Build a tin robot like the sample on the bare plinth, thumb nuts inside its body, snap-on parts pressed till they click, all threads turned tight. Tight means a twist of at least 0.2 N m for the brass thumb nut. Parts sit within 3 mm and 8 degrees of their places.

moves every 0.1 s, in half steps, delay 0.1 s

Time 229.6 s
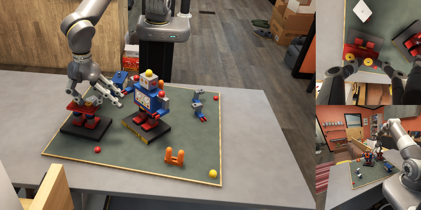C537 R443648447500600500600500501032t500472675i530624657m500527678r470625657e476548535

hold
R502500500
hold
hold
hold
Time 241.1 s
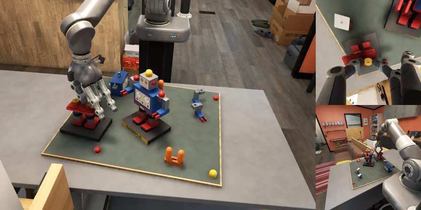C537 R443648447500600500575500434020t500477675i530603673m500520678r470598676e480548533

R500498500500606500500
R500500500500606500500
R500500500500606500500
R500500500500606500500
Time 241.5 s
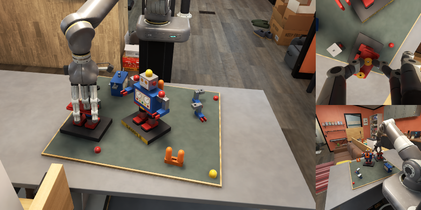C537 R443648447500600500503500400020t500477675i530603673m500520678r470598676e486549531

R500500500500606500500
R500500500500606500500
R500498500500606500500
R500498500500606500500
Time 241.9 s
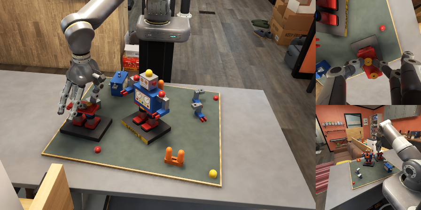C537 R443648447500600500429500430020t500477675i530603673m500520678r470598676e491551528

R500500500500606500500
R500500500500606500500e533516488
R500498500500606500500
R500500500500606500500
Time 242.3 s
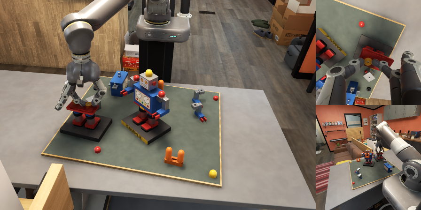C537 R443648447500600500400500505020t500477675i530603673m500520678r470598676e497554526

R500500500500606500500
R500500500500606502500
R500500500500606502500
R500500500500606500500
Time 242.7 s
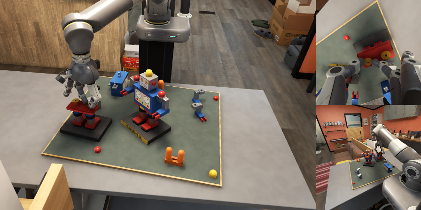C537 R443648447500600500435500576020t500477675i530603673m500520678r470598676e502558523

R500500500500606500500
R500500500500606500500
R500498500500606502500
R500500500500606500500e524534488
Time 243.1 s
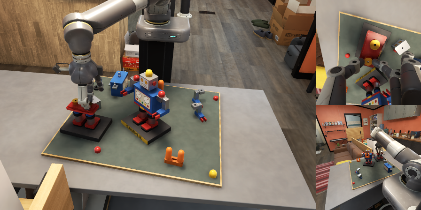C537 R443648447500600500512500599020t500477675i530603673m500520678r470598676e507563521

R500500500500582500500
R500500500500538500500m500485495
hold
R500500500500500500500
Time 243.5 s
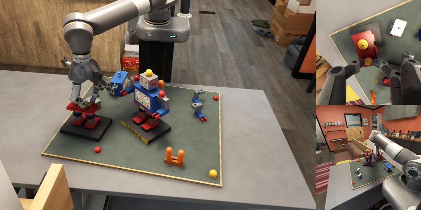C537 R443648447500600500556500583019t500478675i530603673m500520678r470598676e511568519

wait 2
Rt500504499i500503498m500492497
R500498500t500501500i500501500m500499500
Rt500498500m500502500
R500498500500494500500t500497500m500503500
R498496500500456500500t500496500m500503500
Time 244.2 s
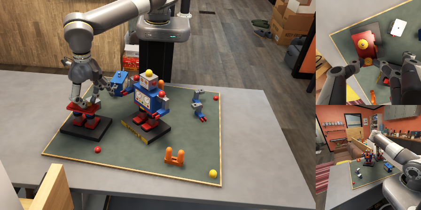C537 R443648447500600500556500583022t500477675i530603674m500522679r470598676e511568519

R498496500500414500500t500496500m500504500r500502499
R498496500500396500500i500511493m500504500r500514492
R500496500500394500500i500516489r500515491
R500496500500394500500t500498501r500514491
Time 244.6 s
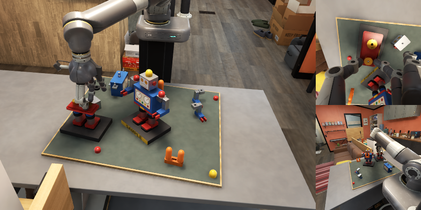C537 R443647447500600500505500600030t500473675i530606672m500526678r470602674e507563521

R500496500500394500500i500509492r500510492
R500496500500394500500i500509493r500510492
R500496500500394500500i500508493r500510492
R500498500500394500500i500509492
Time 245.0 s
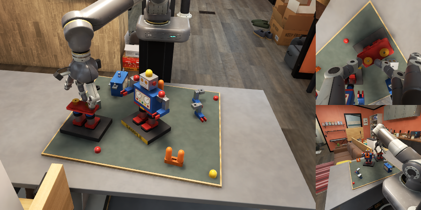C537 R443647447500600500430500572033t500471676i530617663m500527678r470617663e502557524

R500500498500394500500i500505496e479486510
R500500500500394500500
R500500500500394500500r500501499
R500498500500394500500
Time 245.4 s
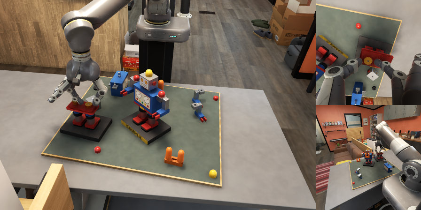C537 R443647447500600500400500498033t500471676i530624658m500527678r470624658e497553526

R500498500500394500500
R502500500500394500500
R500500500500396500500
R500500502500396500500
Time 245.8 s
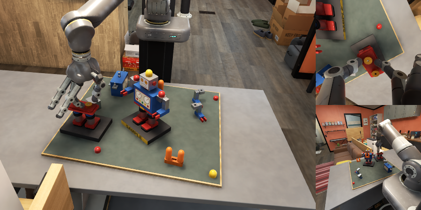C537 R443647447500600500434500425033t500471676i530625657m500527678r470625657e491550529

R500500502500394500500
R500502500502394500500
R500502500502394500500
R500504500500394500500e483498507
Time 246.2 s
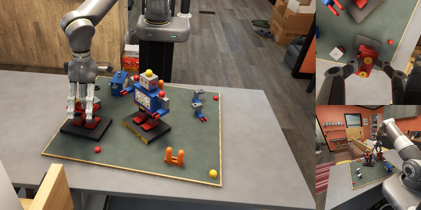C537 R443647447500600500510500400033t500471676i530625657m500527678r470625657e485548531

R500502502500394500500
R502504502500394500500
R498504500500396500500
R498504500500394500500
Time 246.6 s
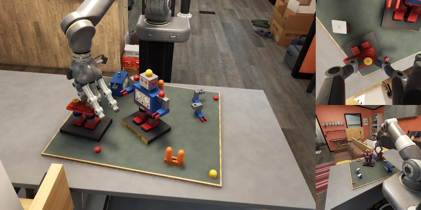C537 R443648447500600500580500439033t500471676i530625657m500527678r470625657e481548533

R500504500500402500500
R500502500500440500500
R500500500500480500500
hold
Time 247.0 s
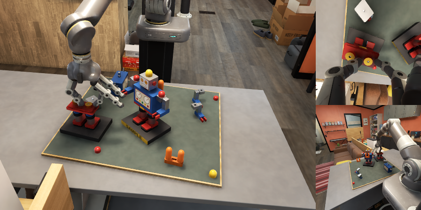C537 R443648447500600500600500502033t500471676i530625657m500527678r470625657e476548535

hold
hold
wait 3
Rt500506500m500494500
R500502500
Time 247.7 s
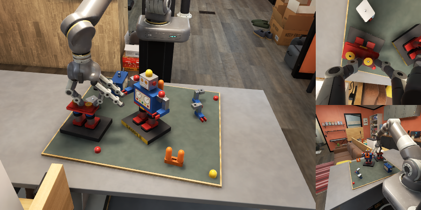C537 R443648447500600500600500503033t500471676i530625657m500527678r470625657e476548535

Rm500494500
Rt500506500m500494500
Rt500503499i500499501m500495498r500499501
Rt500506497i500496504m500490496r500496504
R502500500t500510496i500493506m500484494r500493506
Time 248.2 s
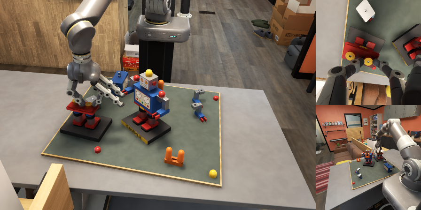C537 R443648447500600500600500503023t500476677i530625657m500522679r470625657e476548535

Ri500492507m500485494r500492507
Ri500490508m500485495r500490508
Rt500510497i500493505r500492505
R500500500500524500500i500494504r500494504
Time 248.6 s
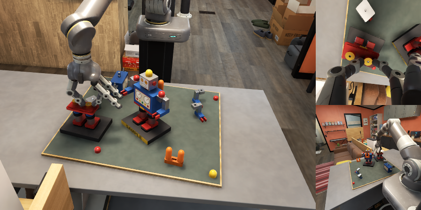C537 R443648447500600500600500503021t500476676i530615665m500521678r470615665e476548535

R500500500500566500500i500496503r500496503
R500500500500594500500i500495503r500493504
R500500500500606500500r500494504
R500498500500608500500i500498501r500498501
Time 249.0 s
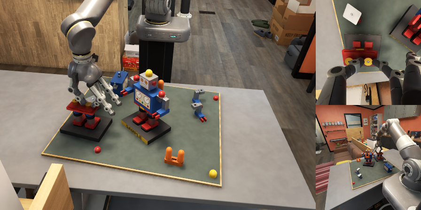C537 R443649447500600500592500461021t500476676i530609670m500521678r470608670e479548534

R500498500500608500500i500497502r500497501
R500500500500606500500i500496502r500498501
R500500500498606500500i500497502r500497502
R500498500498608500500r500496502e531504489
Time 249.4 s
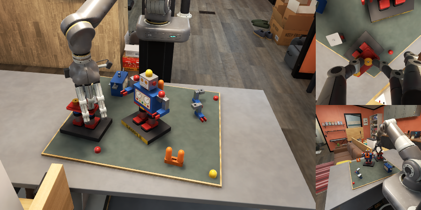C537 R443649447500600500533500406021t500477676i530604673m500521678r470603673e484549531

R500498500500608500500i500498501r500497501
R500500498500608500500i500500499m500485494r500499500
R500500500500608500500r500498501
R500498500500606500500i500498500r500496501
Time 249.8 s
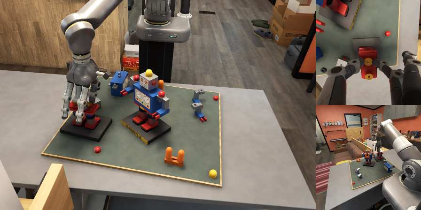C537 R443649447500600500452500412021t500477676i530601674m500521678r470599674e490550529

R500500500500606500500i500495502
R500500500498606500500i500493503r500497501
R500498500498608500500
R500498500500608500500
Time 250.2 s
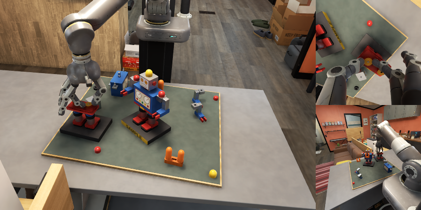C537 R443649447500600500403500475021t500477676i530598675m500521678r470595676e495553527

R500500500500606500500
R500500500500606500500e530522485
R500498500500608500500
R500500500500608500500
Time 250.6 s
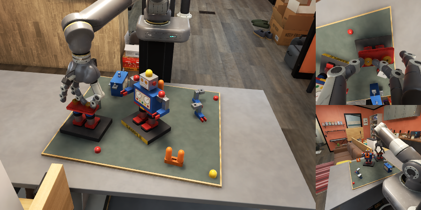C537 R443648447500600500416500555021t500477676i530595676m500521678r470595676e501556524

R500500502500608500500
R502502502502586500500t500506498m500489497
R502506500502542500500t500502499i500505498m500498500r500505498
Rt500501500i500509496m500497500r500509496
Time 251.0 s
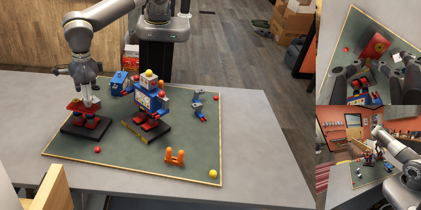C537 R443647448500600500478500598010t500482674i530595676m500515676r470595676e506561522

R502510500500500500500t500502500m500495499r500508496
Rm500494498
Rt500503499i500500499m500493498r500500499
Rt500502499i500501499m500494498r500501499
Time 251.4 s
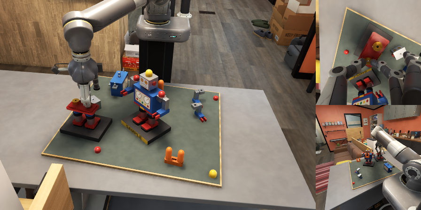C537 R443647447500600500483500599009t500482674i530603672m500515676r470603672e506561521

R504508497t500497500i500509495m500501500r500509495
Rt500491502i500518488m500509502r500518488
R502506500t500488502i500519487m500512502r500519487
R502504500502476500500t500488502i500513490m500513503r500514489
R500498500504432501500t500493501i500507494m500510502r500507494
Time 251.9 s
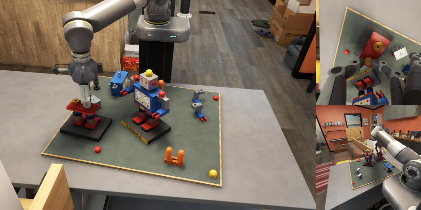C537 R443647447500600500483500599020t500477675i530618663m500520677r470618663e506561521

R498492500502398502500t500498500m500503500
R498494500502388500500
R500502500500388500500m500498500
R500510500500388500500m500499500
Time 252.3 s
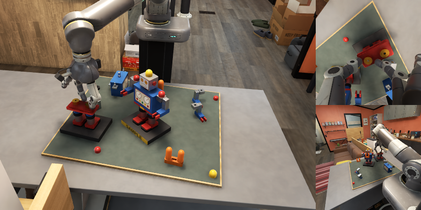C537 R443647447498600501425498567034t500471676i530624657m500528678r470625657e502557523

R502510500500410500500e489486510
R500504500500456500500
R500502500500490500500
R500500500500500500500
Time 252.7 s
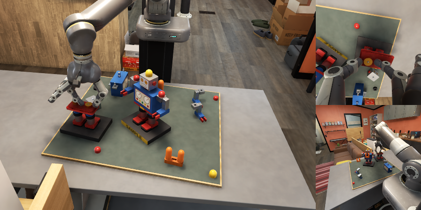C537 R443648447498600500400498510032t500471676i530625657m500527678r470625657e499554525

hold
hold
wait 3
R500502502t500505500m500496500
hold
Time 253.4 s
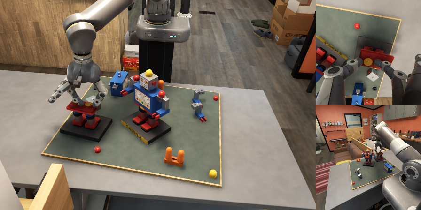C537 R443648447498600500400498510032t500471676i530625657m500527678r470625657e499554525

R500502502m500496500
Rt500505500m500496500
Rt500499500m500496500
Rt500501500m500499500
Rt500509497i500496503m500487495r500496503
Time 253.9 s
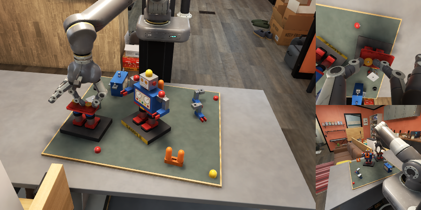C537 R443649447498600500400498510024t500474676i530625657m500522678r470625657e499554525

Rt500518493i500493506m500475489r500493506
Rt500523490i500493506m500468484r500493506
R500500500i500492506r500492506
R500500500500502500500t500523490i500492506m500468485r500492506
R500502500500518500500i500492506r500492506
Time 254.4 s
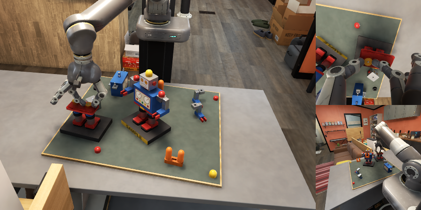C537 R443649447498600500401498510020t500477675i530617663m500520677r470617663e499554525

R500502500500536500500i500492505r500492505
R500504500500544500500t500522491i500492505m500469486r500492505
R500504500500542500500i500492505r500492505
R500504500500526500500i500492505r500492505
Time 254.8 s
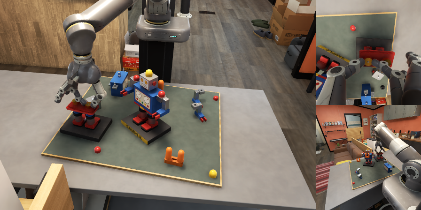C537 R443649447498600500405498532018t500478675i530607670m500519677r470607670e500555524

Ri500491504r500492504
hold
hold
R500506500500520500500i500498501r500497501
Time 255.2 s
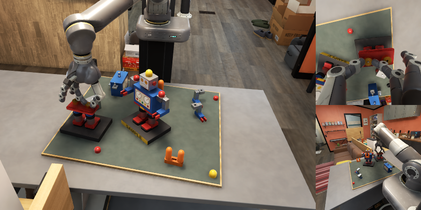C537 R443649447498600500410498543017t500478675i530597675m500519677r470598675e501556524

R500506500500540500500
R500506500502546500500
R500506500502542500500
R500506500500528500500
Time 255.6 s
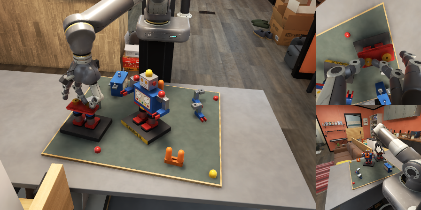C537 R443649447499600501422498562017t500479675i530595676m500519677r470595676e502558523

hold
hold
R500506500500520500500
R500506500500538500500
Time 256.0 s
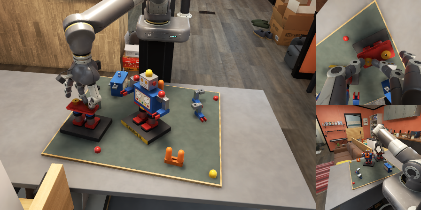C537 R443649447499600501430498571017t500479675i530595676m500519677r470595676e503558523

R500506500502546500500
R500506500502544500500
R500510500500526500500t500515494m500476489
Ri500502499m500479490r500502499
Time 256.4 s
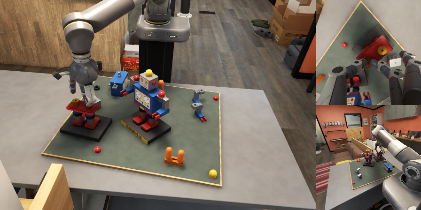C537 R443648448499600502455498589005t500486672i530595676m500513675r470595676e504560522

R502514498502502500500t500511496m500478490
Rm500477489
Rt500512495m500476488
hold
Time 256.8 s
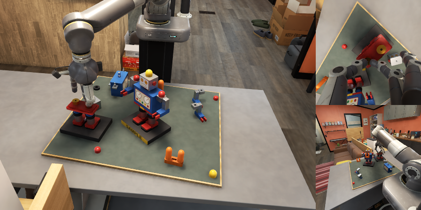C537 R443648447499600502458498591005t500486672i530596675m500514675r470597675e504560522

R502510500t500506498i500508496m500484493r500507497
R502506500t500494501i500516491m500500499r500516491
Rt500486503i500522487m500512502r500522487
R502504498500494500500t500484504i500519487m500514503r500516489
R502500498500464500500t500482504i500513489m500514503r500514489
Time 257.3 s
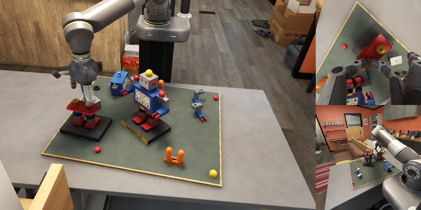C537 R443647448499600502458498591012t500483672i530616665m500518676r470615665e504560522

R502496500500430500500t500486503m500506501r500505496
R500492500500414500500t500496501r500505496
R500496500500412500500t500501500i500505496r500505496
R500506500500412500500m500499500e489488506
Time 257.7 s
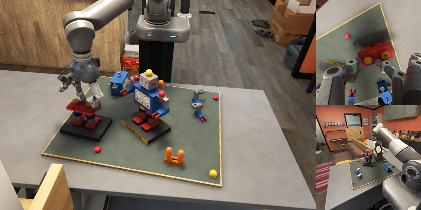C537 R443647447498600501418498557037t500468676i530619662m500528678r470622659e502557524

R500512500500418500500
R500508500500450500500i500504496r500502498
R498502500500484500500t500501500
hold
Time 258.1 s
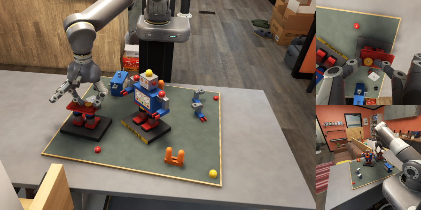C537 R443648447498600500401498512033t500470676i530623659m500526678r470623659e500554525

Ri500504496m500502501
hold
Rr500503497
hold
Rm500502500
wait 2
Rm500503501
Rt500504500i500503497m500497501r500502498
R500502500t500505500m500496500
R500504500t500505500m500495500
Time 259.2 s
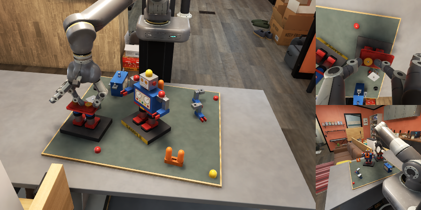C537 R443648447498600500401498512032t500471676i530622660m500526678r470622659e500554525

Rt500505500m500494500
Rt500502500m500495500
Rt500499500m500495500
Rt500508497i500502498m500488495r500502498
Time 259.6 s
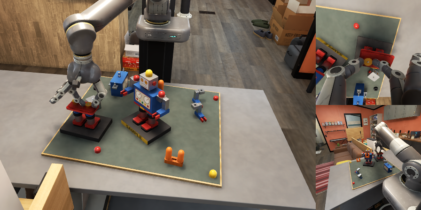C537 R443649447498600500401498512023t500475676i530621660m500521679r470621660e500554525

Rt500517493i500499501m500476489r500498501
Rt500524490i500495504m500467483r500494504
Ri500493506m500468484r500493506
Ri500492506r500495504
R500500500500502500500i500493505r500497502
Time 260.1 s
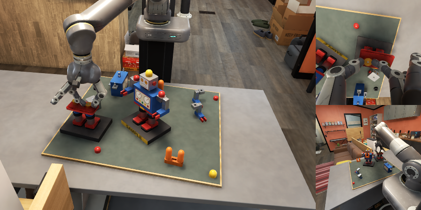C537 R443649447498600500401498512019t500476675i530616664m500519678r470612667e499555525

R500502500500518500500i500495503r500497502
R500504500500536500500
R500504500500544502500i500501499r500497502
R500504500500542502500
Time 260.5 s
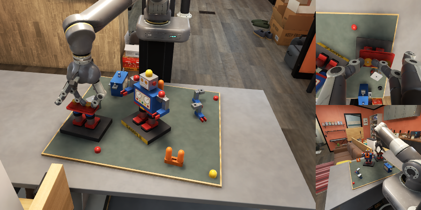C537 R443649447499600500403499526018t500477675i530604673m500519677r470609669e500555524

R500504500500526500500
hold
R500504500500504500500
hold
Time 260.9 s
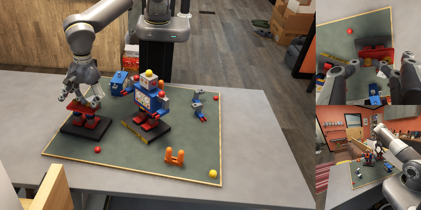C537 R443649447499600501410499544019t500477675i530603673m500519677r470607671e501557524

R500502500t500517493i500504498m500475489
R500500500t500506498i500501499m500491497
R500496498t500499500i500501500m500501500
Rt500498500i500499501m500502500
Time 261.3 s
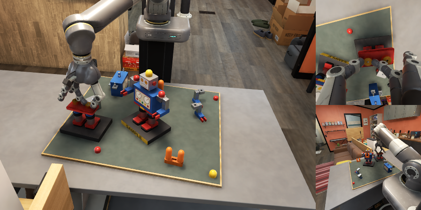C537 R443649447499600501410499544020t500476675i530604673m500519678r470607671e501556524

R500498500t500496500i500496503m500503500
Rt500495500m500503500
Rt500494500i500510493m500507500r500509494
Rt500497500i500518487m500506500r500509493
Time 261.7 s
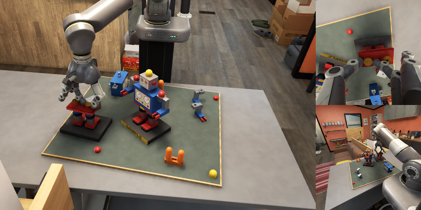C537 R443649447498600501411498545028t500472676i530600675m500523678r470607671e501556524

Rt500498500i500517489r500509493
Rt500499500m500505500r500509492
Ri500511491m500505501r500510492
Ri500509492m500506501
